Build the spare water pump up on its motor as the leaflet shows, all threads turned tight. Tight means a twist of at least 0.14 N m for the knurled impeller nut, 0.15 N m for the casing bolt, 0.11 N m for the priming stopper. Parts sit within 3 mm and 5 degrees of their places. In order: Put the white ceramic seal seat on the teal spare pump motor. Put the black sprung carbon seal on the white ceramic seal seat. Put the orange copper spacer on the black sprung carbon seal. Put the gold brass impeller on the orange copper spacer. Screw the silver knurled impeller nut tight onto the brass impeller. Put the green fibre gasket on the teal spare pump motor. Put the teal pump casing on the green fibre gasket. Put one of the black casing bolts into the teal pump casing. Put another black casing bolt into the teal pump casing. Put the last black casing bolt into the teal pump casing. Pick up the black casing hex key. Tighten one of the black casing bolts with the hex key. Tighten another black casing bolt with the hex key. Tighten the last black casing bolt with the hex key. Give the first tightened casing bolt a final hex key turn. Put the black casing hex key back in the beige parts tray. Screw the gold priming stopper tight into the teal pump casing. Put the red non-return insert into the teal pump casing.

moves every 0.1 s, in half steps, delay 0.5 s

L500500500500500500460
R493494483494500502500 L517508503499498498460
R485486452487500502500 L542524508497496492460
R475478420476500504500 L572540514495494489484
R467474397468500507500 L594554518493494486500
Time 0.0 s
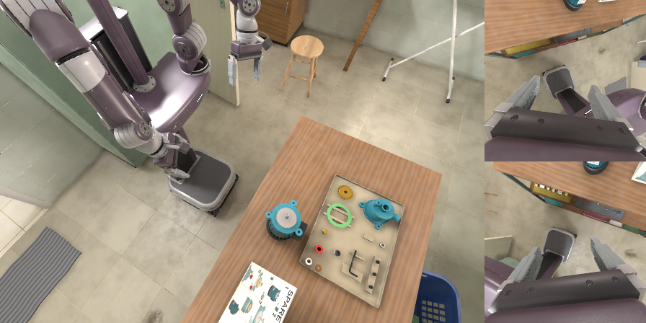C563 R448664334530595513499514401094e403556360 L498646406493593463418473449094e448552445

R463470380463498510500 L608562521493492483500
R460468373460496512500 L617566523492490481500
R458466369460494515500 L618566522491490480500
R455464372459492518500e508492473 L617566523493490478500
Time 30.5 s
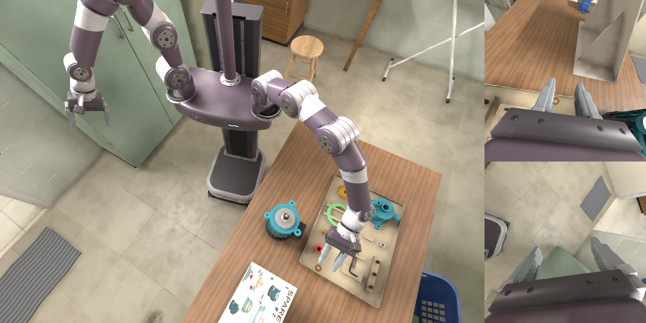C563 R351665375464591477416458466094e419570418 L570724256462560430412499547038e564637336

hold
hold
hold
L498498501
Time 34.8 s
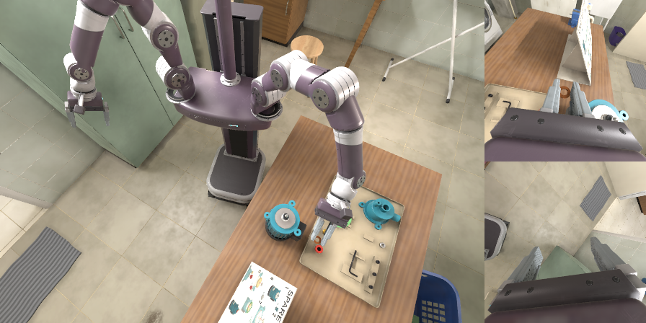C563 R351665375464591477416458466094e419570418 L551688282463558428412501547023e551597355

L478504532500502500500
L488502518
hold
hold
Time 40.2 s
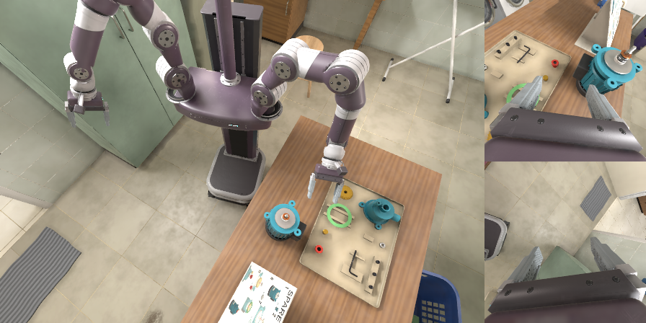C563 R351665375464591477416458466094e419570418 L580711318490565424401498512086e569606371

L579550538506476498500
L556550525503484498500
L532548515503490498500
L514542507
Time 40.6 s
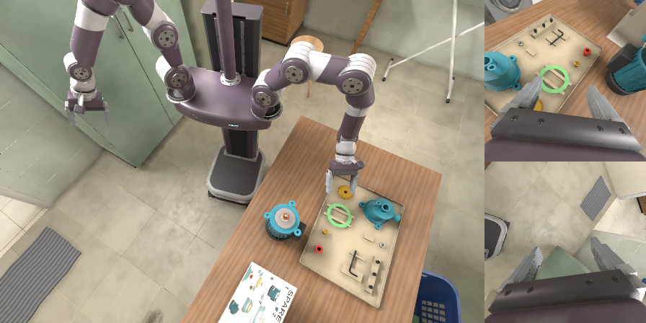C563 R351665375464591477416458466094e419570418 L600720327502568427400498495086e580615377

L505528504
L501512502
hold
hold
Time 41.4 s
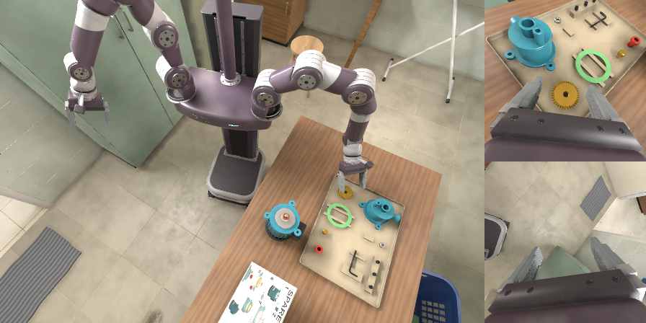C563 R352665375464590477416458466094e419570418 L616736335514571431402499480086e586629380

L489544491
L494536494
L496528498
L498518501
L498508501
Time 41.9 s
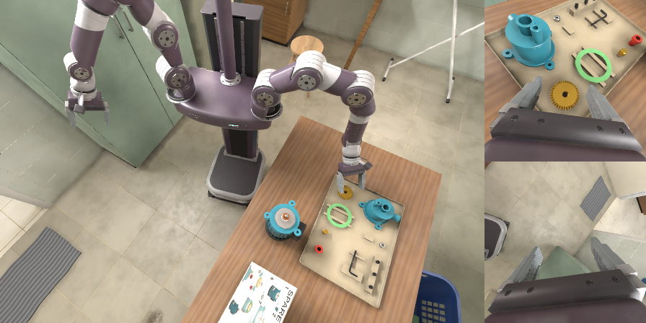C563 R352665376464590477416458466094e419570418 L614741333514571431402500480086e587633379

L498502501500500500500
hold
L498498501
hold
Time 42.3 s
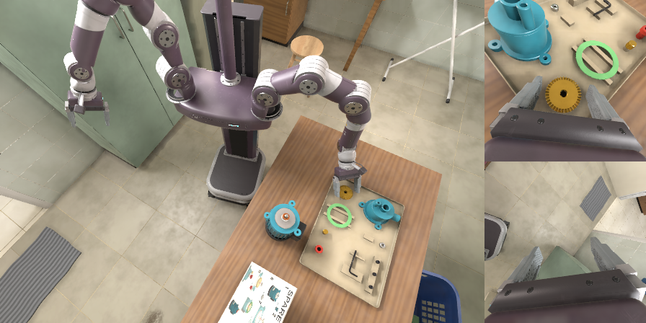C563 R352665375464590477416458466094e419570418 L614747333514570430402500480086e587639378

hold
hold
L497498499
hold
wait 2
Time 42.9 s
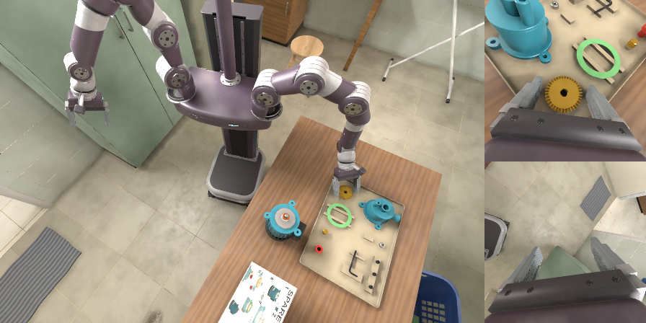C563 R352665376464590477416458466094e419570418 L613747333514571430402500480086e587639378

L498496501500500500460
L498496501500500500460
L498498501500500500460
L500498500500500500490
L500498500500500500490
L498498501500500500490
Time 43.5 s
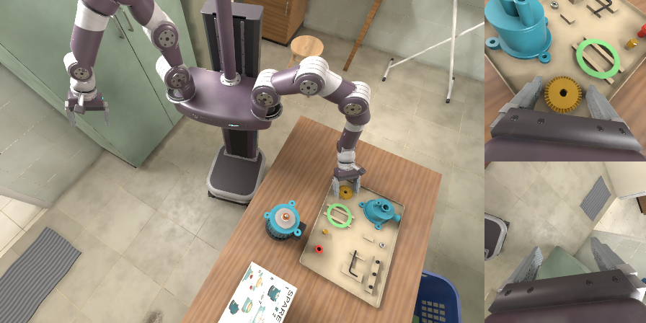C563 R352665375464590477416458466094e419570418 L613747333514571431402500480069e587639378

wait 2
L498492501
L498482501
L497468499
L497460499
L490448499499502498500
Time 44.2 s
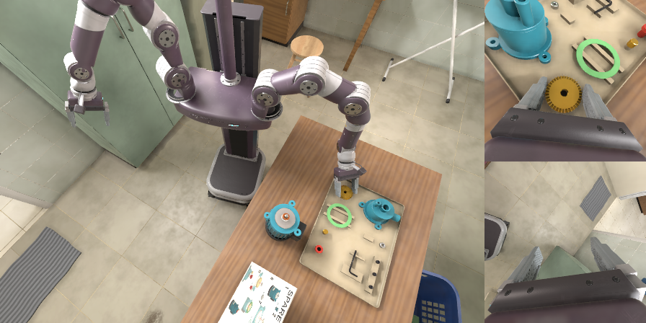C563 R352665375464590477416458466094e419570418 L613747333514571431402500480069e587639378

L476436497499508498500
L453430491500516500500
Re501500502 L427426484498522501500e476428490
L408424482498528501500
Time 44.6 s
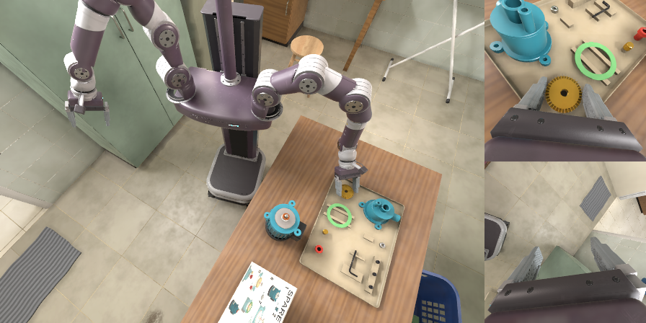C563 R352665375464590477416458466094e419570418 L613741333514571431402500480069e586634378

L401424482498530501500
L401424482500530500500
L398422482500532500500
L400422480499532503500
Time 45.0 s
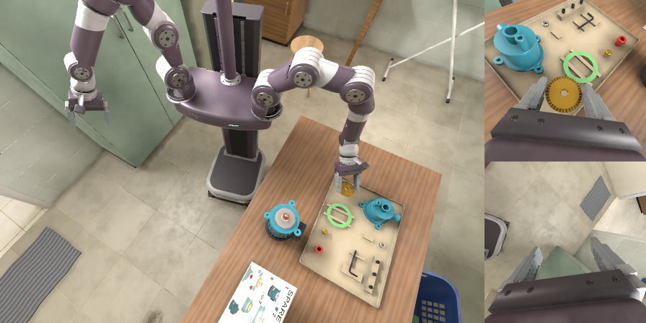C563 R352665375464590477416458466094e419570418 L602726330506571429400501491069e582621377

L401422482499532503500
L404424483498530501500
L408428485498528501500
L421438486498526501500
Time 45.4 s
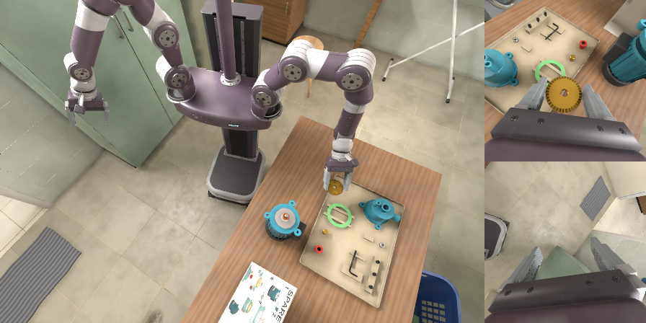C563 R352665375464590477416458466094e419570418 L584713327494571430401501510069e571605375

L433448490498522501500
L457464493498514501500
hold
L496494501
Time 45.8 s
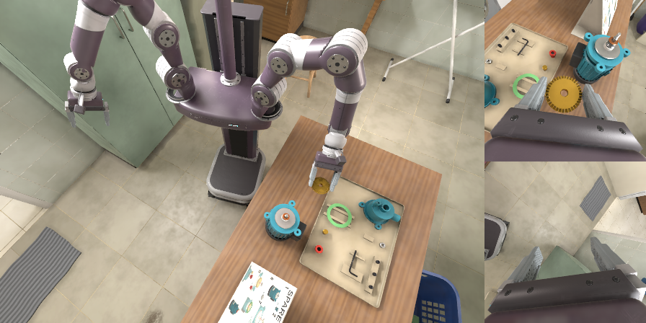C563 R351665375464590477416458466094e419570418 L565698323480571432405501530069e558591375

hold
hold
hold
B500500499
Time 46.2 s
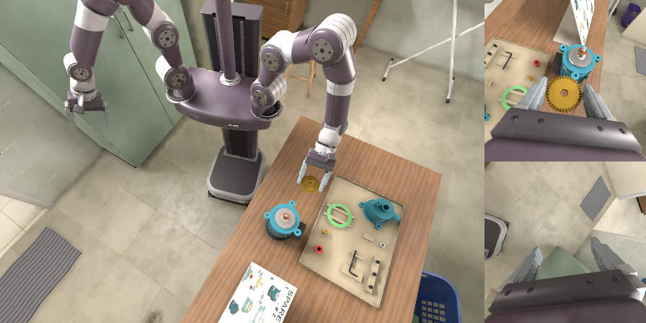C563 R351665375464590477416458466094e419570418 L556690321472570435408501540069e550585376

B499502490
B497506477
B496508470
B496506476
B497504485
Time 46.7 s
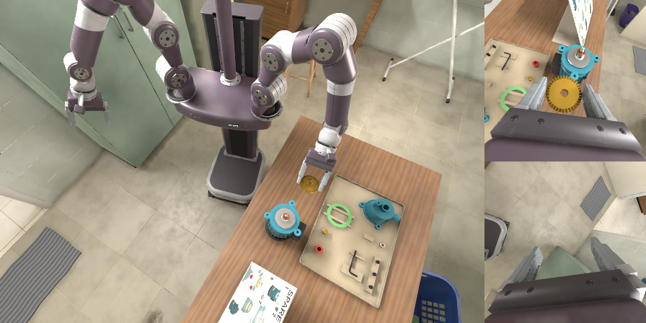C563 R351665376464590477416458466094e419570418 L556690321472570435408501540069e551585375

B496508481
L496496501 B493515466
B491522451
B490525446
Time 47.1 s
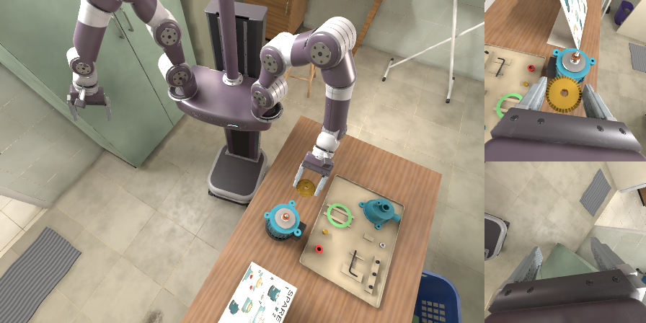C563 R351665385462590480414458472094e421570423 L551690317468570437411501546069e550585371

B490523451
B493516466
B497507484
hold
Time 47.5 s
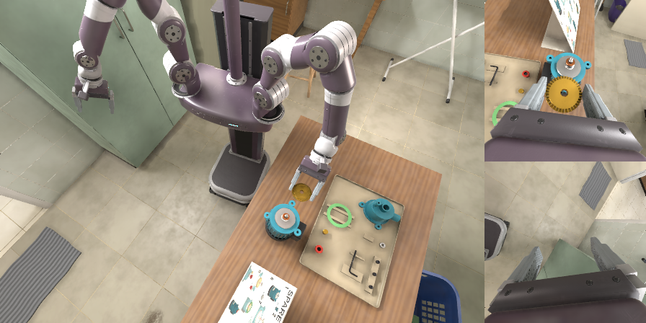C563 R353665397461591483411458480094e427570429 L546690311462571440416501554069e550585366

hold
hold
hold
hold
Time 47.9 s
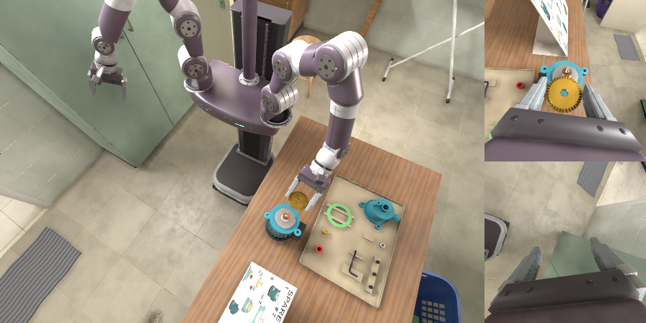C563 R360664411459590487410458489094e435570435 L543690306456570444422500562069e551585359

hold
hold
L496496498
L484498484
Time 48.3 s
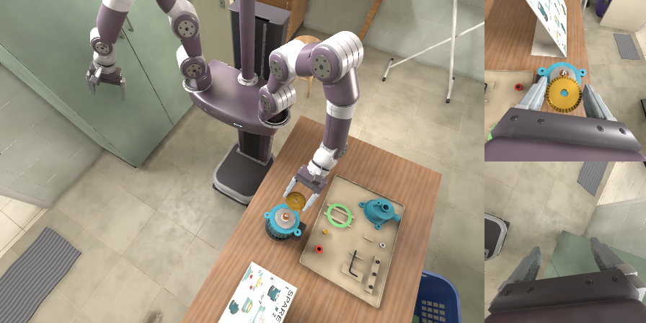C563 R358665411459591487410458489094e435570435 L542690306456570444422501562069e551585359

L472498469
L467498462
L468498464
L473498470
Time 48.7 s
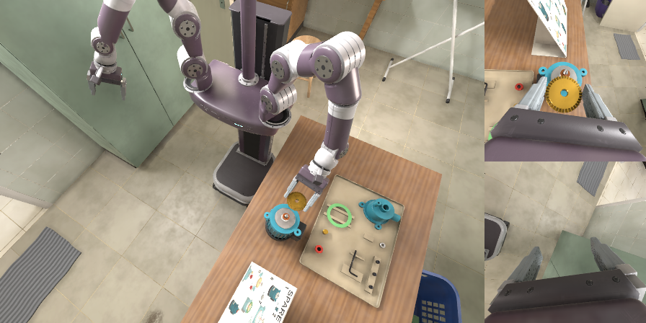C563 R359665411459590487410458489094e435570435 L542690305456570444422501562069e551585359

L480500477
L488504486
L494510494
L499514498
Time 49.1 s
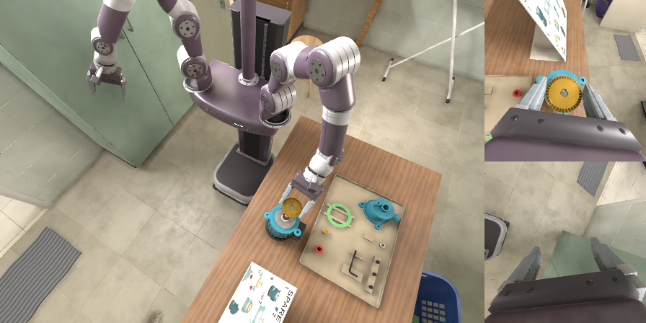C563 R359665411459590487410458489094e435570435 L536690298456571444422501562069e547586355

L500518500
L499520503
L499518503
L501514502
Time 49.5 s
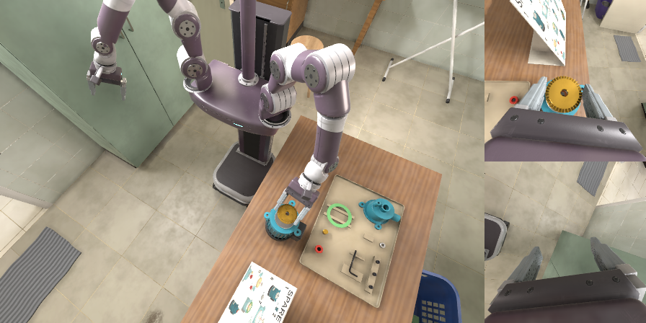C563 R359665411459590487410458489094e435570435 L533692294456570444422501562069e546588352

L501512502
L501514502
hold
hold
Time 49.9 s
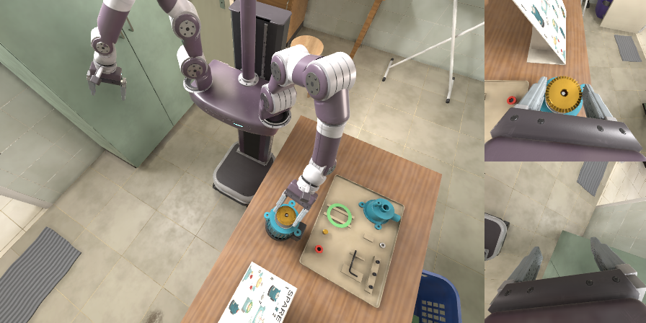C563 R359665411459590487410458489094e435570435 L533696294456570444422501562069e547591350

L501508502
L499504503
L499498503
L499494503
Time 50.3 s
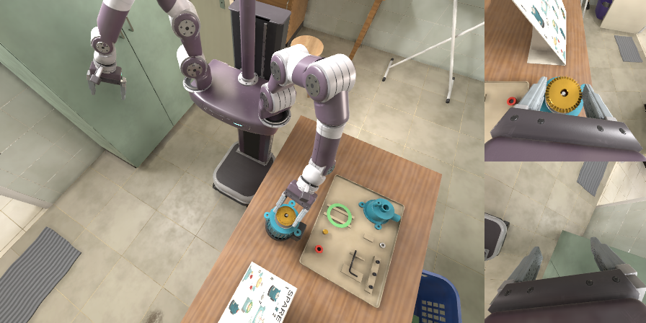C563 R358665411459591487410458489094e435570435 L533696294456569443422502562069e547591349

hold
L501494502
hold
hold
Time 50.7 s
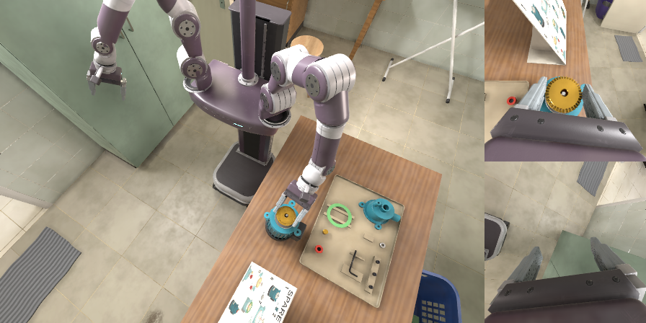C563 R359665411459591487410458489094e435570435 L533696294456570444422501562069e547591350

L501496502
L504498502
L504500502
L501504502
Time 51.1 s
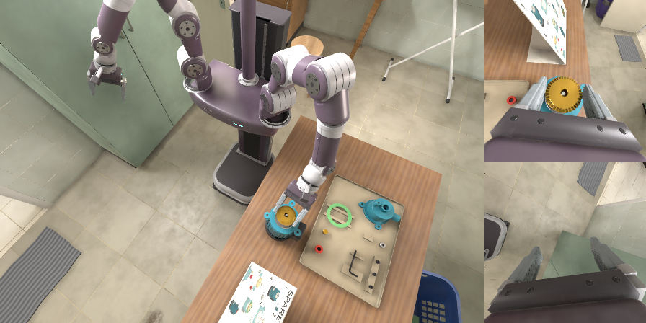C563 R359665411459590487410458489094e435570435 L533696294456570444422501562069e547590350

L501506502
L499506503
L499506503
L501504502
L501502502
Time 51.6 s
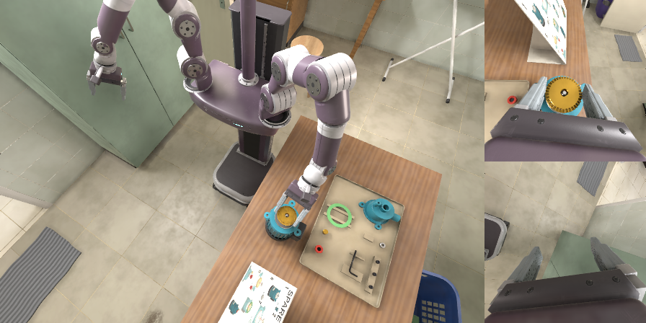C563 R359665411459590487410458489094e435570435 L533696294456570444422501562069e547591350

hold
hold
hold
L498498501500500500517
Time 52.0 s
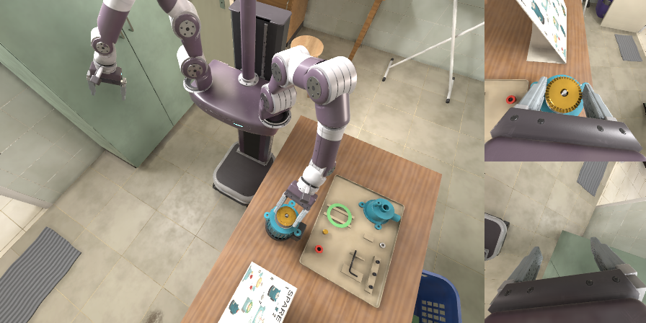C563 R359665411459590487410458489094e435570435 L533698294456570444422501562069e548592349

hold
L501498502
hold
hold
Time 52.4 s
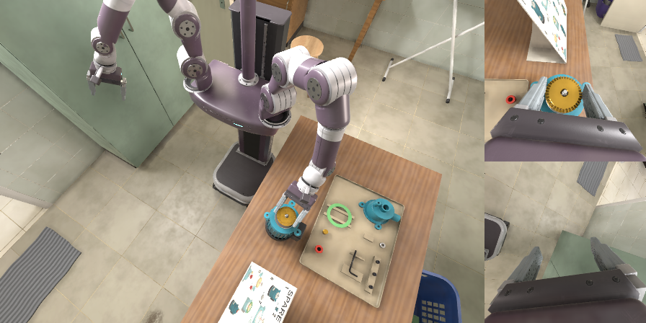C563 R359665411459590487410458489094e435570435 L533698294456570444422501562072e548592349

hold
L501494504
L503484508
L512472511
L523466513501498502500
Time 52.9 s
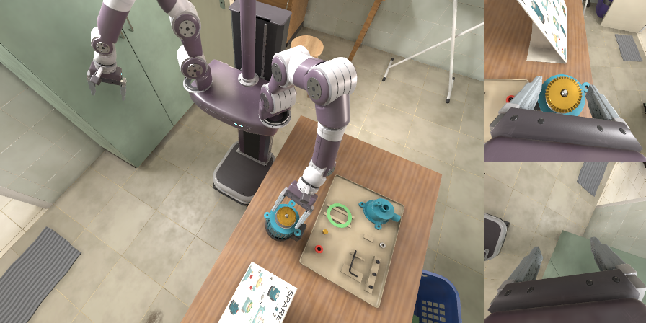C563 R359665411459590487410458489094e435570435 L533698294456570444422501562086e548592349

L543474507505492504500
L569494495512480504500
L594512482518470505500
L614522476521464505500
L626528476522462504500
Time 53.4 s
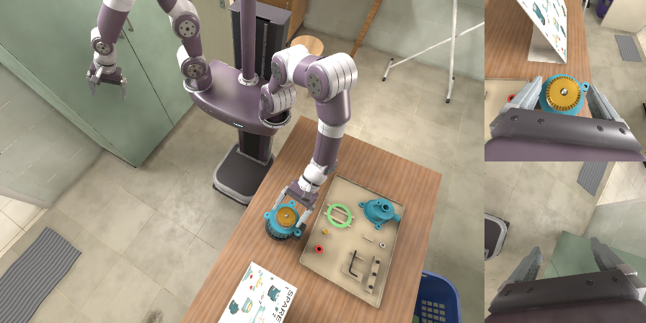C563 R359665411459590488410458489094e435570435 L535694296456570444422501562086e548589352

L631530477521460503500
L629532476519460499500
L629536476519460497500
L630540475518458495500
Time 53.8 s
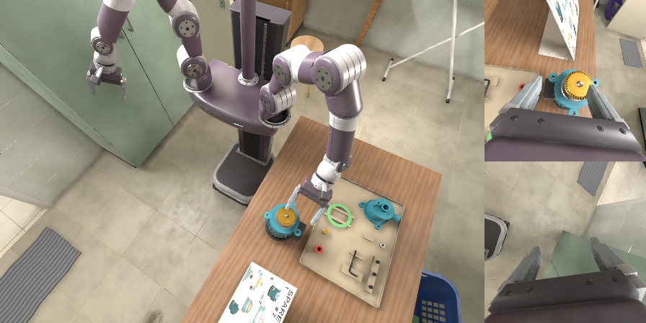C563 R359665411459591487410458489094e435570435 L554695293463575445412491546086e556590352

L627544474514458493500
L626548476512456492500
L624550477509456489500
L624552477507456488500
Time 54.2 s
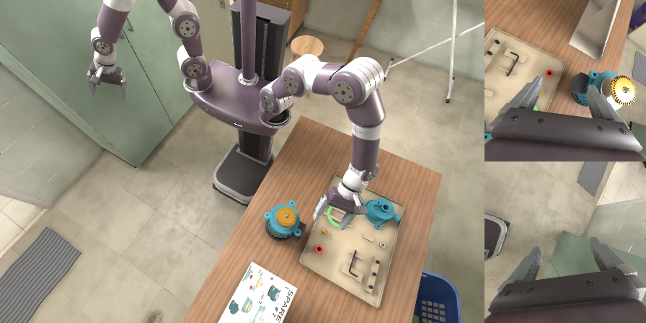C563 R359665411459591487410458489094e435570435 L581702289477583449403484518086e567597347

L623552475503456486500
L619554476500456486500
L611554478497456485500
L590552483496464486500
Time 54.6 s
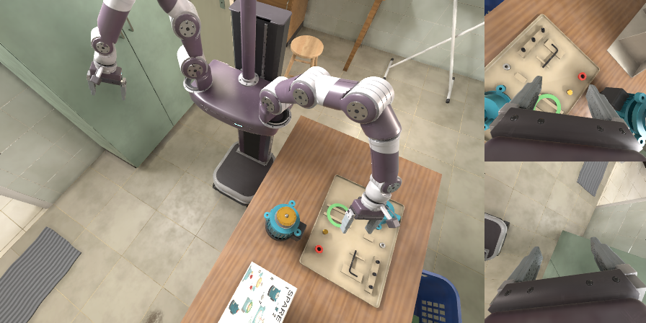C563 R359665411459591487410458489094e435570435 L604711284493588453401487491086e576609343

L562552488495476489500
L533548492496488491500
L514542496497494495500
L505530497
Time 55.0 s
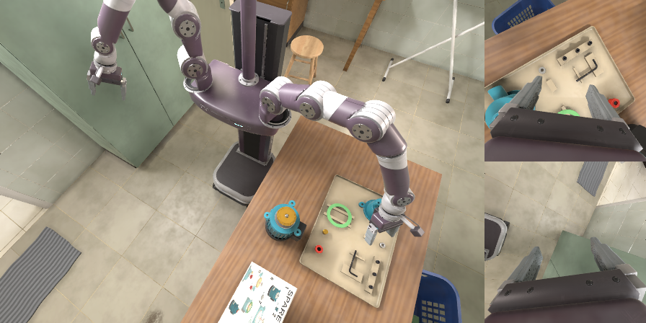C563 R359665411459590487410458489094e435570435 L629722280513589456408495462086e583625339

hold
hold
hold
hold
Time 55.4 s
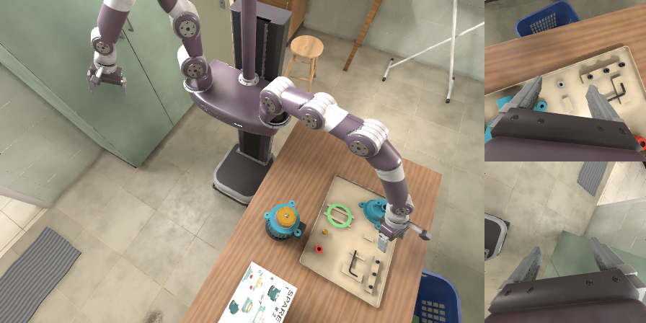C563 R359665411459590487410458489094e435570435 L640734278525587457415500448086e586638337

L499518503500500500460
L501536502502500499460
L501542502502500499465
L502532499
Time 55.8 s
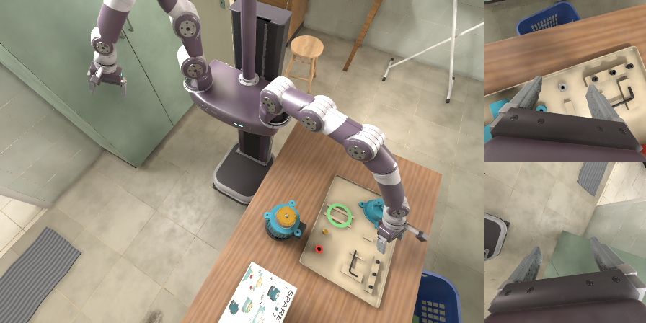C563 R359665411459590487410458489094e435570435 L641736277526587457415500448086e586640337

L500526500
L498520501
L498516501
L498512501
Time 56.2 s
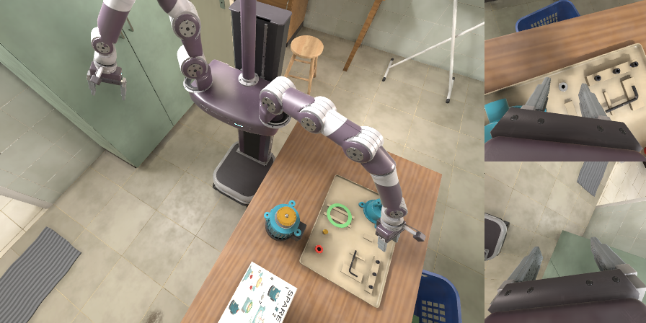C563 R359665411459590487410458489094e435570435 L641742277526587458415500448036e586646336

L500504500
hold
hold
hold
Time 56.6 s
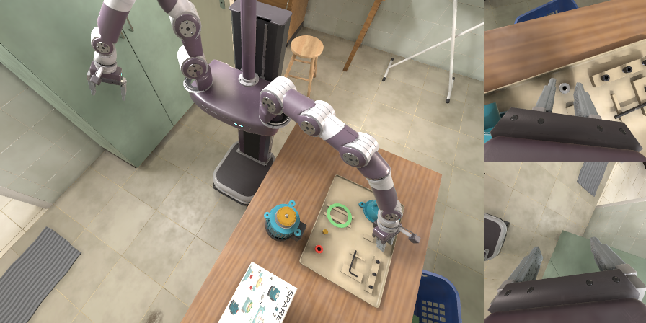C563 R359665411459590487410458489094e435570435 L641747277526587458415500448036e586652337

L499498503500500500464
hold
hold
hold
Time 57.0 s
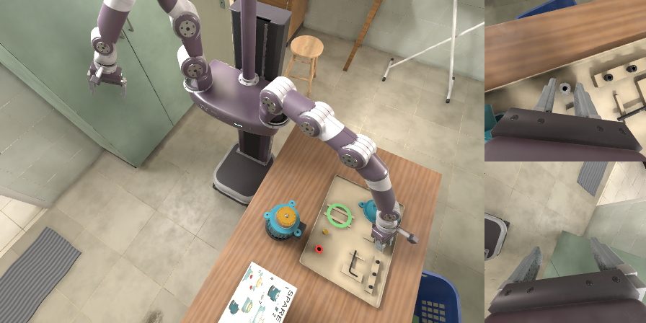C563 R359665411459590487410458489094e435570435 L641748277526587458415500448036e586653337

hold
hold
hold
hold
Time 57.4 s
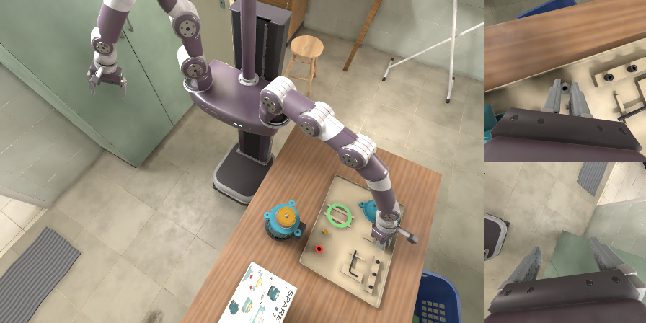C563 R359665411459590487410458489094e435570435 L641748277526587458415500448020e586653337

L498492501
L498480501
L497466502
L497452502
L482444505500506500500
L459436511500516500500
L430432518500526500500
L405432523501534502500
L388432527501540502500
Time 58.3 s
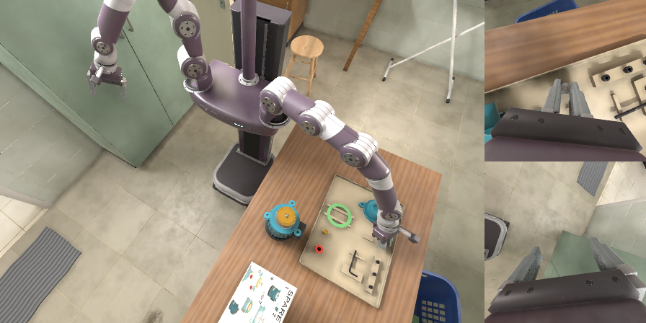C563 R359665411459590488410458489094e435570435 L641743277526587458415501448020e586647336

L379432528501546502500
L378434529501550502500
L378438529501552502500
L378444529502550503500
